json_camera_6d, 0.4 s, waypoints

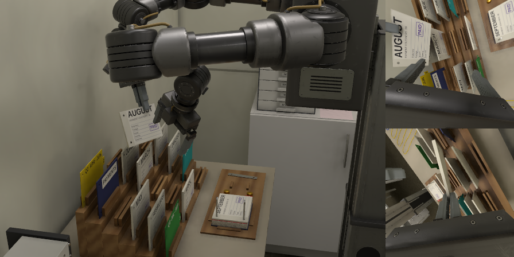R -146 -65 1485, 25 96 7, -75 15 64, 5. L -62 17 1341, -29 63 72, 59 71 -38, 110. Base. Camera 830, 0 -92 -38
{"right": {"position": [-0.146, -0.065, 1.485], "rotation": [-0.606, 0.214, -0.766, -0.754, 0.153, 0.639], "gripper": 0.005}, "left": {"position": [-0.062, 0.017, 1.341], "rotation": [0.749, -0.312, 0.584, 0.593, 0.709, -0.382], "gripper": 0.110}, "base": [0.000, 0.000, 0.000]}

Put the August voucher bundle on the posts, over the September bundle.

{"right": {"position": [-0.106, -0.056, 1.489], "rotation": [-0.777, 0.172, -0.605, -0.542, 0.304, 0.783], "gripper": 0.000}, "left": {"position": [-0.062, -0.016, 1.370], "rotation": [0.856, -0.224, 0.466, 0.418, 0.830, -0.370], "gripper": 0.110}, "base": [0.000, 0.000, 0.000]}
